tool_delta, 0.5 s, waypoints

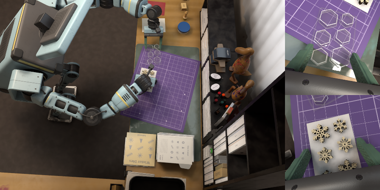R 66 1528 705, 12 85 51, 97 0 -23, 94. L 106 1516 914, 1 82 -57, -100 0 -3, 76. Camera 1550, 3 93 37, 100 -3 0

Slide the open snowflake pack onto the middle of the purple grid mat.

R498500503500500500497 L492500506500500500495
